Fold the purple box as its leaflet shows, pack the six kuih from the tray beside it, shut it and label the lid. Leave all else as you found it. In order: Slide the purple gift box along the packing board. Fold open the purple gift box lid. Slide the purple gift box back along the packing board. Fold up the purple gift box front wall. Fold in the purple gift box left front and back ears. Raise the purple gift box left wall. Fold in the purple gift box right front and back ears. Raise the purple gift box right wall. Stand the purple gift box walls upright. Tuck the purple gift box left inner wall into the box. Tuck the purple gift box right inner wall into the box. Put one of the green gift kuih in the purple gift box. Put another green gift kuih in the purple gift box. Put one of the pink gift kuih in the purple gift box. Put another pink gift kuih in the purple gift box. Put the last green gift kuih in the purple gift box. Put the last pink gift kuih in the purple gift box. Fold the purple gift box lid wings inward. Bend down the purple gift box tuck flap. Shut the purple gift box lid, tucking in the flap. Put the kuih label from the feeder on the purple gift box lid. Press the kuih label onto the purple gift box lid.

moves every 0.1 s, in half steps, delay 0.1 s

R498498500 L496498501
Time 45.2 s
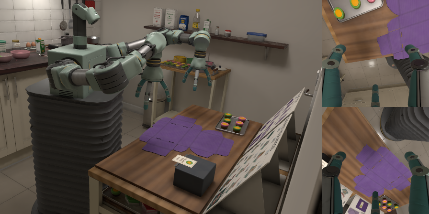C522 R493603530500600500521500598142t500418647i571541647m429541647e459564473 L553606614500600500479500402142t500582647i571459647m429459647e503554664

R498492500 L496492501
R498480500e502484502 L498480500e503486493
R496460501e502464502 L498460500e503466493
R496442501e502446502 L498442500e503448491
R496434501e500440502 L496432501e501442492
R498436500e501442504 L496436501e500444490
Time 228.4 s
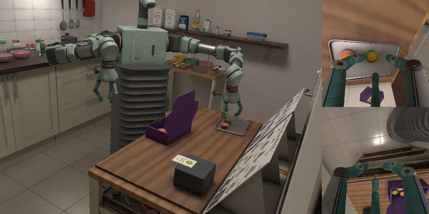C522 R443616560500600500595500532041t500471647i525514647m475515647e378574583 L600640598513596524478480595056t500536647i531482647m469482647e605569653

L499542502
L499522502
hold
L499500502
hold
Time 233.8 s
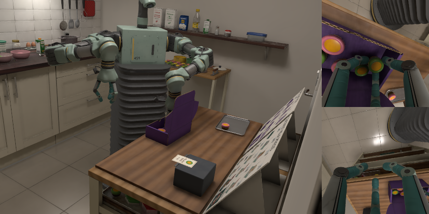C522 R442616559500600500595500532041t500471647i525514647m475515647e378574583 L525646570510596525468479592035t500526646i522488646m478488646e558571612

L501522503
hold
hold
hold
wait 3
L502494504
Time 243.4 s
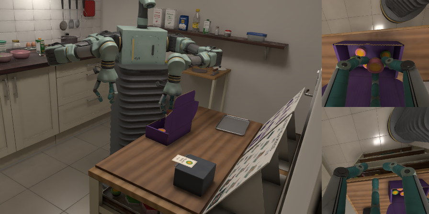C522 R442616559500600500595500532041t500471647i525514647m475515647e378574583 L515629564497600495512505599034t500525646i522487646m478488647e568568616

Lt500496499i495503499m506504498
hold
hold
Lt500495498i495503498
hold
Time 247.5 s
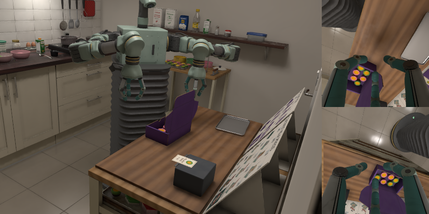C522 R470606545499600503567498575044t500470647i526515647m474515647e409566573 L551614596498600502594501533044t500530647i526485647m474485646e600566645

L572460465500574500500
L567464469500568500500
L546474478500548500500
L522486489
L504496498
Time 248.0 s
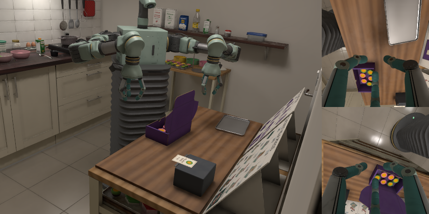C522 R471606545499600503567498575044t500470647i526515647m474515647e409566573 L566606588499600503598502481044t500530647i526485647m474485646e601566645

hold
hold
hold
hold
B501498503
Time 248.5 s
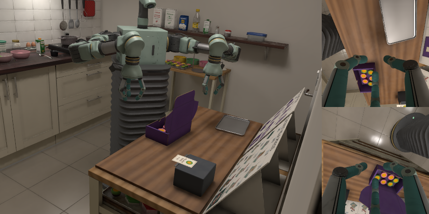C522 R470606545499600503567498575044t500470647i526515647m474515647e409566573 L567606588499600503598502480044t500530647i526485647m474485646e601566645

B503490511
B506479523
B509466537
B513456548
B517447558
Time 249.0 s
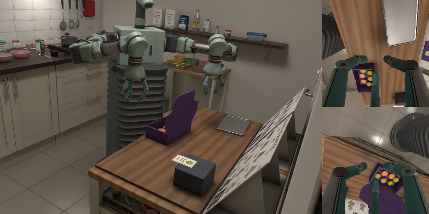C522 R474606539499600503559499580044t500470647i526515647m474515647e410566560 L566606591499600502599502489044t500530647i526485647m474485646e594566650

B520441566
B521435572
B522433576
B523432577
B523433575
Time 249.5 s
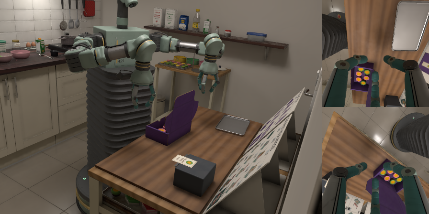C522 R485606523498600502538498593044t500470647i526515647m474515647e419566528 L561606595498600502599501514044t500530647i526485647m474485646e575566661

B521436571
B519441566
B517449558
B513457547
B510468535
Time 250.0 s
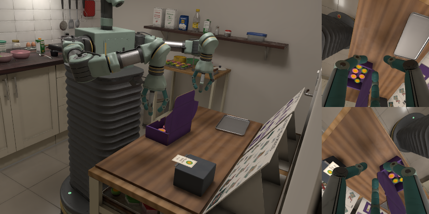C522 R498606510498600502517498598044t500470647i526515647m474515647e432566502 L557606597498600502594501534044t500530647i526485647m474485646e556566665

B506479523
B503491511
hold
hold
hold
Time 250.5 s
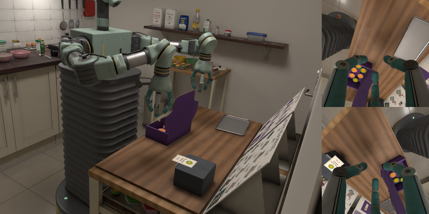C522 R501606509498600502513498599044t500470647i526515647m474515647e435566497 L556606598498600502592501538044t500530647i526485647m474485646e552566666

hold
hold
hold
hold
hold
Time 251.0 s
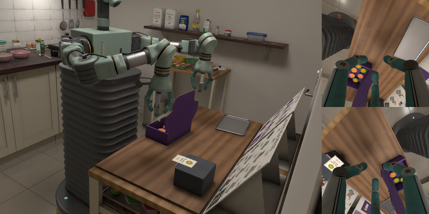C522 R501606509498600502513498599044t500470647i526515647m474515647e435566497 L556606598498600502592501538044t500530647i526485647m474485646e552566665

hold
R520498524t500503499i497498499m503498499 L491498471t500497499i497502499m502502499
R541500544500498500500t500509497i490494496m510495496 L483498440t500491497i489507496m510506497
R559502563t500504499i496498499m504498499 L477498414500498500500t500497499i496502499m503502499
R562502566t500508498i490495497m509495497 L477498410t500492498i490506496m510506497
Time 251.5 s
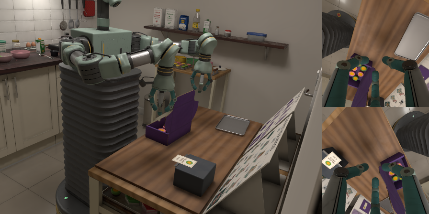C522 R507606515497600502512498599030t500476645i520511645m480511644e441565501 L554606591498600502592502539031t500525645i519489645m480488645e552565658

R559502569499498498500t500497502i504502502m496502502 L478498412t500503502i505497502m497498502
R556502571 L474498413499498498500i505497502
R552510572e562516549 L471498415e479508409
R545520566e560522549 L465500417
R532540548e543538537 L458506420
